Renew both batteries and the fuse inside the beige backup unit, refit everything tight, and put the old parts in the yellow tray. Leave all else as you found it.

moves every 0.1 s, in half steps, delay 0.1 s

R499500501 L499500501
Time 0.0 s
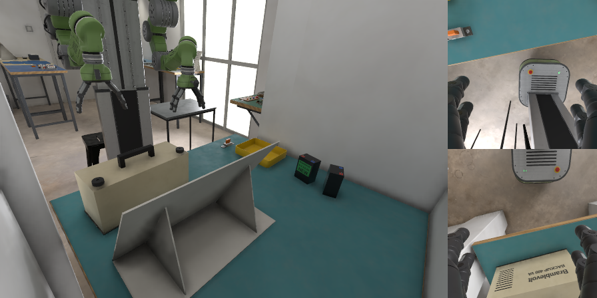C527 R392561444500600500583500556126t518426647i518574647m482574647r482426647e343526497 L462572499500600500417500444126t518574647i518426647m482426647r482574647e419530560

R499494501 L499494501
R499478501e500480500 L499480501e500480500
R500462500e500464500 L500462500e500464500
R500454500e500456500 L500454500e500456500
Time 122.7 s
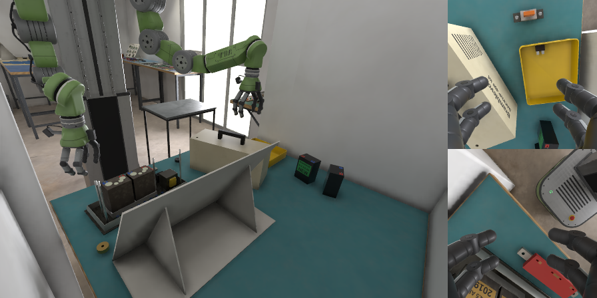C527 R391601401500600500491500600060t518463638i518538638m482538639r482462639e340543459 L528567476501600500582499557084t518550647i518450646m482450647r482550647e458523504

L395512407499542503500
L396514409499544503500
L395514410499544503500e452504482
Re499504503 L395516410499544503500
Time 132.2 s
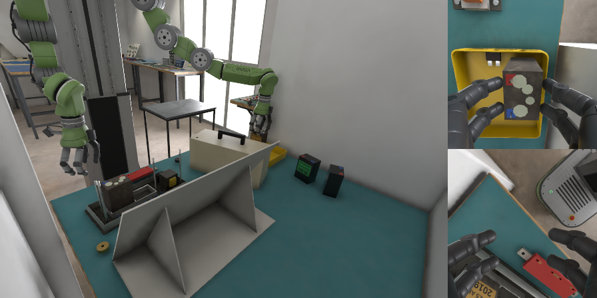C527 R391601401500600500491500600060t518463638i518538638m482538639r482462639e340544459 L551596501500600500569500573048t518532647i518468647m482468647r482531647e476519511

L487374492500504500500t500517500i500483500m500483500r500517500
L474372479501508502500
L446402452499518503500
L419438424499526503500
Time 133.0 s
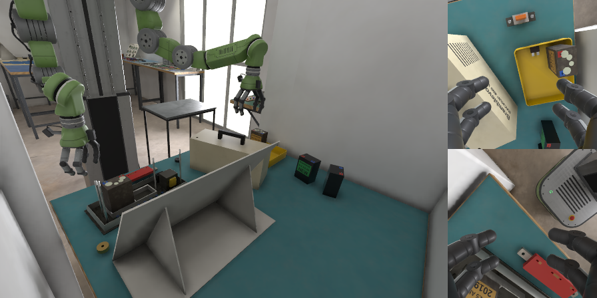C527 R391601401500600500491500600060t518463638i518538638m482538639r482462639e340543459 L529567479501600500586499551084t518550647i518450647m482450647r482549647e459518506

L394518405499536503500
L395516403499536503500
L393518404499534503500e452510482
L395516402498534501500e456506482
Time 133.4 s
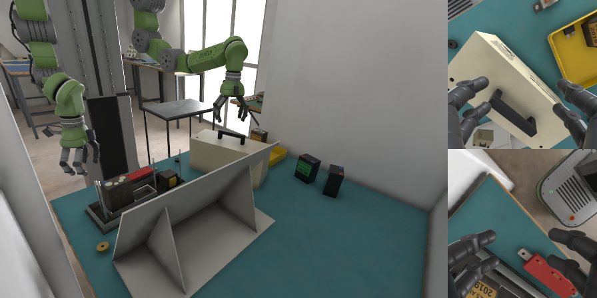C527 R391601401500600500491500600060t518463638i518538638m482538639r482462639e340544459 L508570459501600500596499528084t518550647i518450647m482450647r482550647e446523501

L396516404498536501500
L396518404499536503500
L395516407499536503500
L396516404498536501500
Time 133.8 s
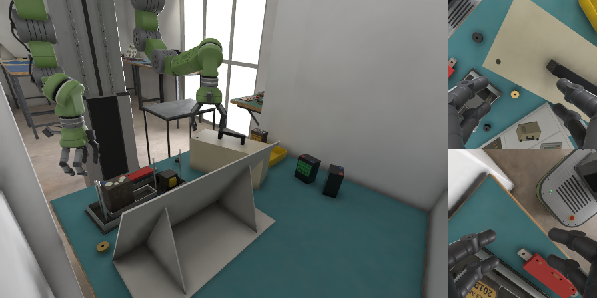C527 R391601401500600500491500600060t518463638i518538638m482538639r482462639e340543459 L487573438500600500600500504084t518550647i518450647m482450647r482550647e438524497

L396516404498536501500
L396516404498534501500
L397514406498534501500
L397514406498536501500
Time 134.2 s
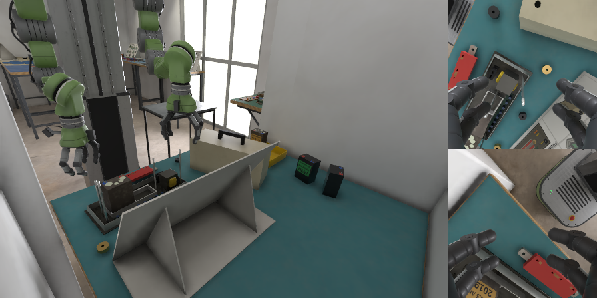C527 R391601401500600500491500600060t518463638i518538638m482538639r482462639e340543459 L466577418500600501598500479084t518550647i518450647m482450647r482550647e433524488

L396514404498536501500
L396516404498536501500
L397516406498534501500
L398516405497534499500
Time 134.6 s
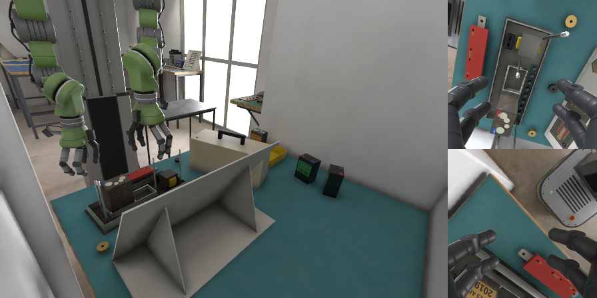C527 R391601401500600500491500600060t518463638i518538638m482538639r482462639e340543459 L445580398500600501589500455084t518550647i518450647m482450647r482550647e428522475

L407520413496532501500
L419526427497528502500
L449532457497518502500
L480532485
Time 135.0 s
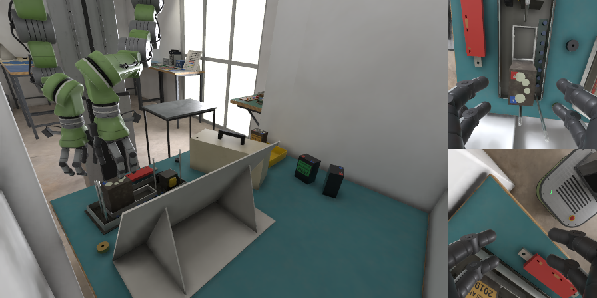C527 R391601401500600500491500600060t518463638i518538638m482538639r482462639e339543459 L427585381500600501578501437084t518550647i518450647m482450647r482550647e422515458

L498524501
hold
hold
hold
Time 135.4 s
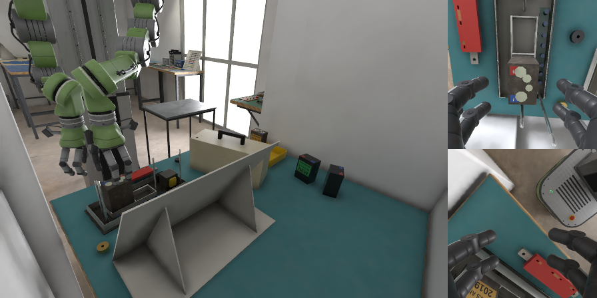C527 R391601401500600500491500600060t518463638i518538638m482538639r482462639e339543459 L426589380500600500577500436084t518550647i518450647m482450647r482550647e421514456

hold
hold
L501500504
L503502505
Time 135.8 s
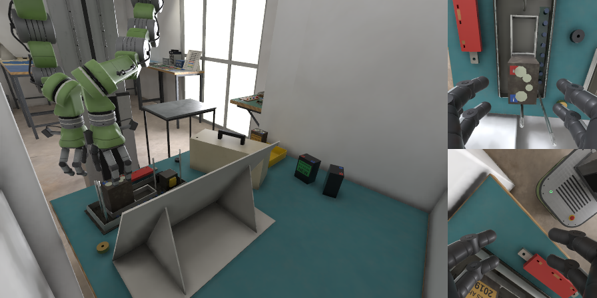C527 R391601401500600500491500600060t518463638i518538638m482538639r482462639e340543459 L426589380500600500577500436084t518550647i518450647m482450647r482550647e421514456

L503500505
hold
hold
hold
Re500512500 L499514503t501494500i500505500m500505500r500495500e501512497
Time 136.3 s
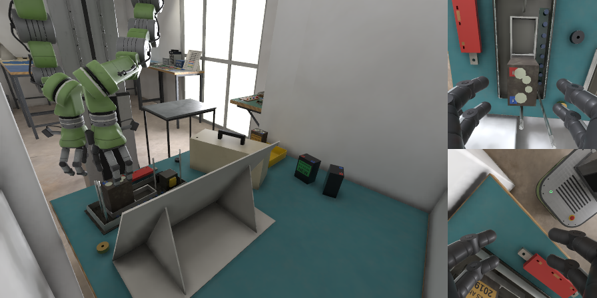C527 R391601401500600500491500600060t518463638i518538638m482538639r482462639e340543459 L426589380500600500577500436084t518550647i518450647m482450647r482550647e421514456

L499530503t501488500i500511500m500511500r500490500
L499544503i500512500m500512500r500489500
L500542500t500493500i500512500m500512500r500489500
L498542504500502500500t500493500i500512500m500512500r500488500
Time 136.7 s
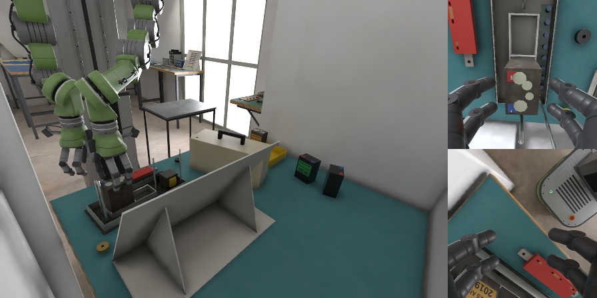C527 R391601401500600500491500600060t518463638i518538638m482538639r482462639e340545459 L426596380500600500577500436063t519539647i518460647m482460647r482540647e421516455

L499530503t500489500i500512500m500512500r500488500
L499514503t500488500i500505500m500505500r500489500
Lt500495500i500505500m500505500r500498500
Lt500494498i500511497m500511497r500489497
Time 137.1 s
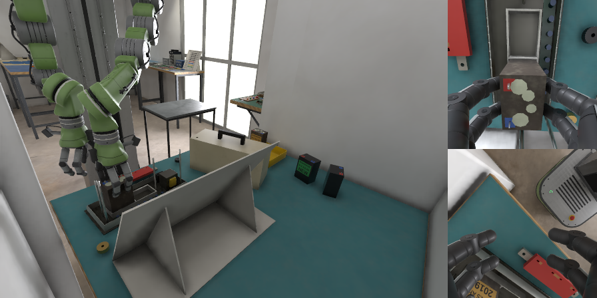C527 R391601401500600500491500600060t518463638i518538638m482538639r482462639e340545459 L426602380500600500576500435044t519530647i518470647m482470647r482530647e421515453

Lt500479492i500533487m500533487r500468487
Lt500465484i500548474m500548474r500451474
L499492503t500461481i500552469m500552469r500447468
L499482503
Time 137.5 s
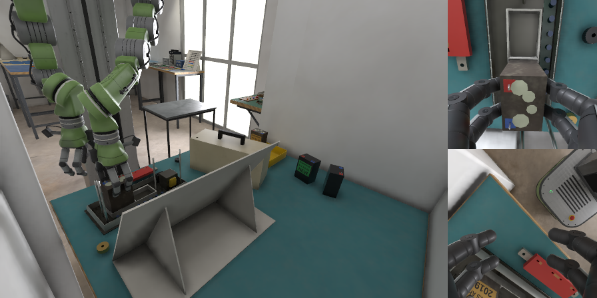C527 R391601401500600500491500600060t518463638i518538638m482538639r482462639e340545459 L426602380500600500576500435040t519528646i518472646m482473646r482529646e421515454

L501470502r500448469
L500454500
L499426503
L499392503
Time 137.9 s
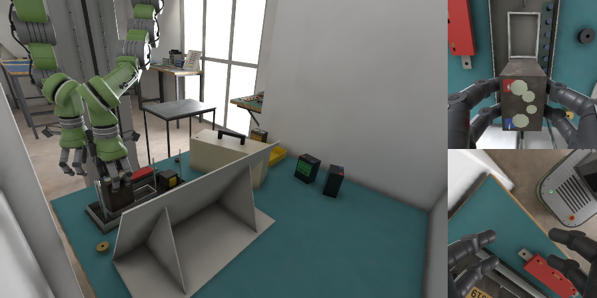C527 R391601401500600500491500600060t518463638i518538638m482538639r482462639e339545459 L426596380500600500576500435040t519528646i518472646m482473646r482528646e421517455

L502366503
L511356509
L535364527
L562386548
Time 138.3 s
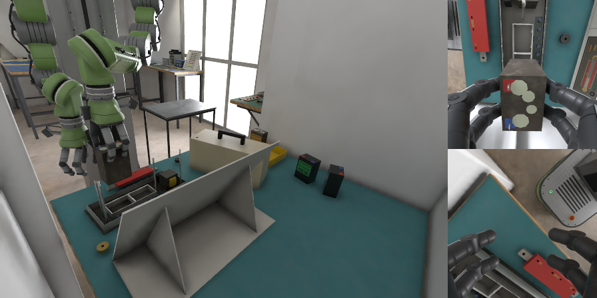C527 R391601401500600500491500600060t518463638i518538638m482538639r482462639e340545459 L428570382500600499576500435040t519528646i518472646m482473646r482528646e421513459

L588422568
L605456583
L615480591502502499500
Re502502499 L617486590e540498558
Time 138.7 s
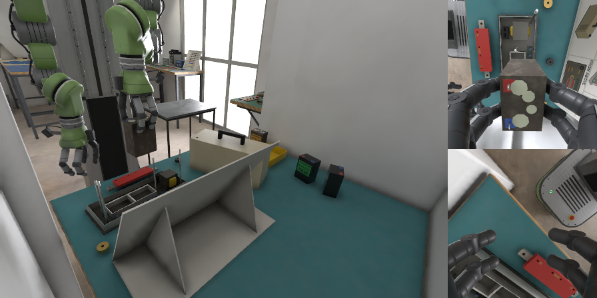C527 R391601401500600500491500600060t518463638i518538638m482538639r482462639e340545459 L446557396500600499576500435040t519528646i518472646m482473646r482528646e428511468

L615490591e539496553
Re502500499 L615490591e537492550
L615492591502502499500e538494544
Re502502499 L615492591e537490540
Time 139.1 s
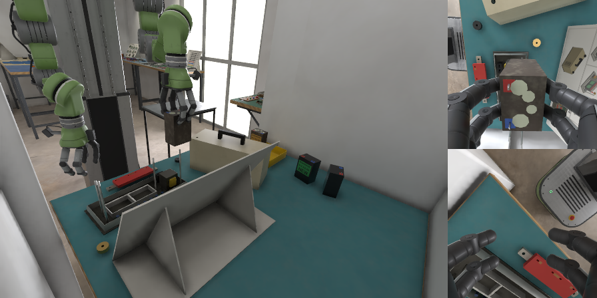C527 R391601401500600500491500600060t518463638i518538638m482538639r482462639e340545459 L470556414500600499575500434040t519528646i518472646m482473646r482528646e435512481

L615490591502502499500
L615488591
L616490592502502499500
L615490591
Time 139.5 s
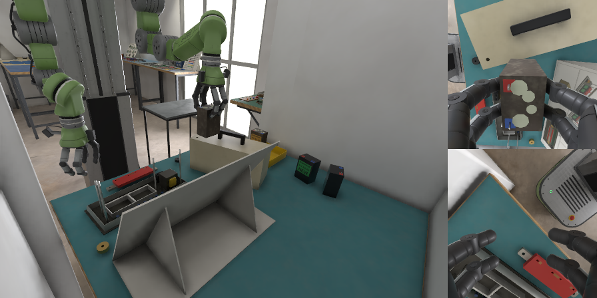C527 R391601401500600500491500600060t518463638i518538638m482538639r482462639e340545459 L493555433499600499574500433040t519528646i518472646m482473646r482528646e443510489

L615490591
L613488590501502497500
L613488590
L613488590
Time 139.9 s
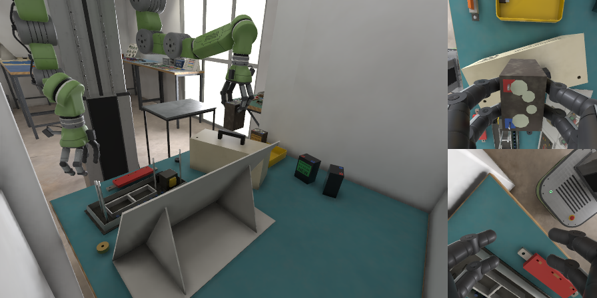C527 R391601401500600500491500600060t518463638i518538638m482538639r482462639e340545459 L517555451499600499573500432040t519528646i518472646m482473646r482528646e453508494

L613492590
L610502587501502497500
L600532579
L582566567
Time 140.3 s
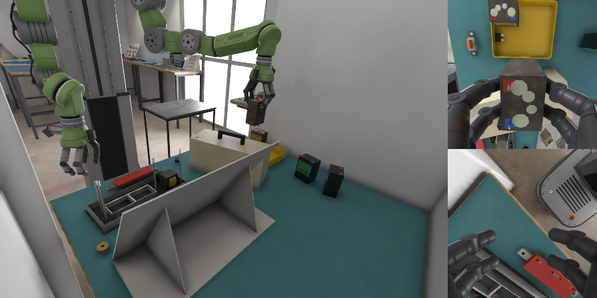C527 R391601401500600500491500600060t518463638i518538638m482538639r482462639e340545459 L541556470499600500573501431040t519528646i518472646m482473646r482528646e468503498

L553602546
L529622524
L507630507
L500624500
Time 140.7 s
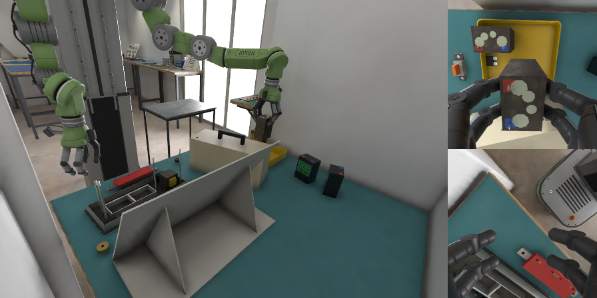C527 R391601402500600500491500600060t518463638i518538638m482538639r482462639e339545459 L551579478498600500573501431040t519528646i518472646m482473646r482528646e478508501

L496598498
L496570498
L496540498
L496522498
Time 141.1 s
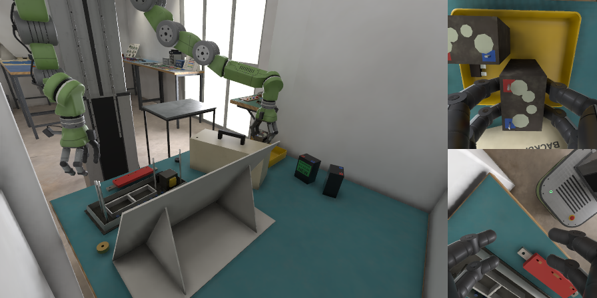C527 R391601401500600500491500600060t518463638i518538638m482538639r482462639e339545459 L551600478499600500573501431040t519528646i518472646m482473646r482528646e481512500

L497506499
L497496499
hold
hold
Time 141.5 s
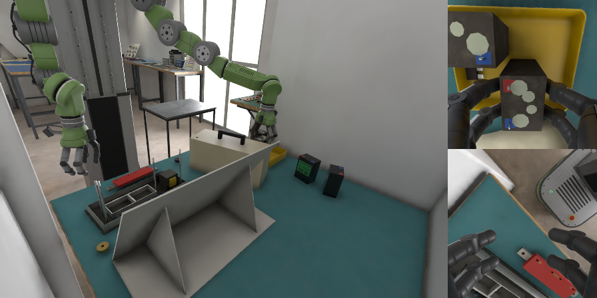C527 R391601402500600500491500600060t518463638i518538638m482538639r482462639e339545459 L551602478500600500573500431040t519528646i518472646m482473646r482528646e481513500

hold
hold
L494492499
L493492497
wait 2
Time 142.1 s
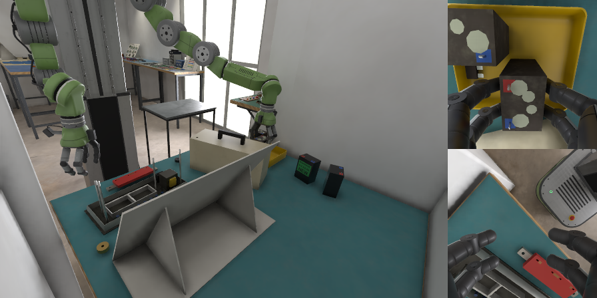C527 R391601402500600500491500600060t518463638i518538638m482538639r482462639e339545459 L551602478500600500573500431040t519528646i518472646m482473646r482528646e481513500

hold
L498496501t500480493i500530489m500530489r500470489
L498494501t500501500i500501500m500501500r500499500
L496492501i500499500m500499500r500501500
L496490501t500501500i500499500m500499500r500501500
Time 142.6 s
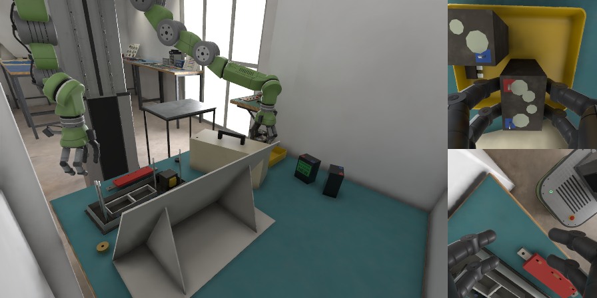C527 R391601402500600500491500600060t518463638i518538638m482538639r482462639e339545459 L551602478500600500573500431043t519530646i518471646m482471646r482530647e481513500

L497480499t500501500i500499500m500499500r500501500
L496464501t500502500i500498500m500498500r500501500
L494436502500498500500t500508500i500492500m500491500r500508500
L487416506500490500500t500508500i500490500m500489500r500508500
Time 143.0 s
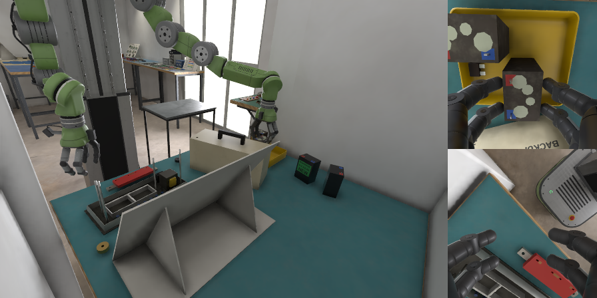C527 R391601401500600500491500600060t518463638i518538638m482538639r482462639e340545459 L551596478500600500573499431048t519532646i518468646m482469647r482532647e480513500

L465424526501458502500i500492500m500492500r500507500
L439452549499424503500i500496500m500497500
Re502502499 L422486563499404503500i500499500e424540538
L419510565499398503500
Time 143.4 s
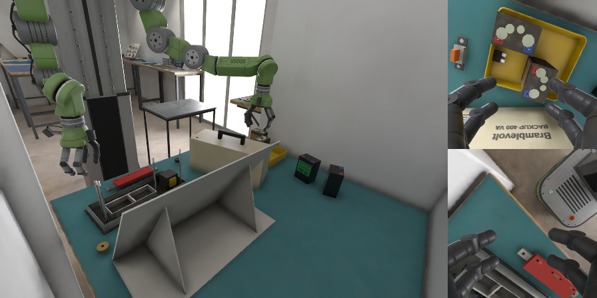C527 R391601401500600500491500600060t518463638i518538638m482538639r482462639e340545459 L543583484501600499593498462063t519539646i518460646m482460647r482539647e470517505

L417524566501394504500t499501500
L419528565501394504500
L419534565502394503500
L424542562501402502500
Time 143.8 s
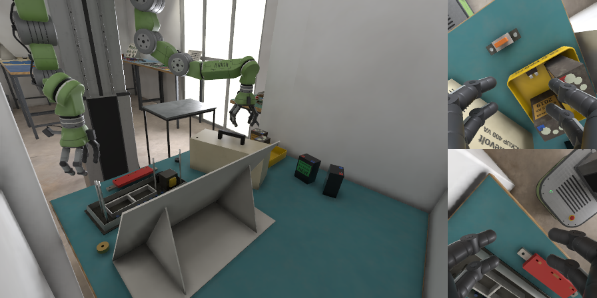C527 R391601402500600500491500600060t518463638i518538638m482538639r482462639e340545459 L527587498501600499594499535064t518540646i518460646m482460647r482540647e452527512

L444566546501430502500
L468584524499462503500
L488574508501486502500
L497548502
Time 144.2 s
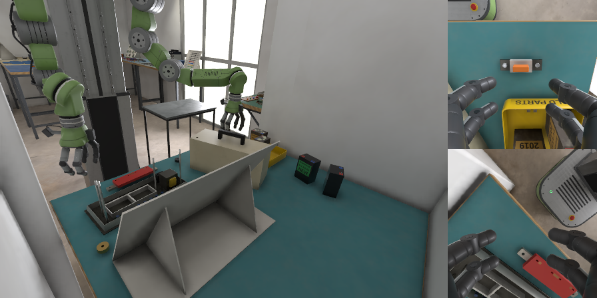C527 R391601401500600500491500600060t518463638i518538638m482538639r482462639e340545458 L517601505500600499570500571064t518540646i518460646m482460647r482540647e441535516

L498522501500498500500
hold
hold
hold
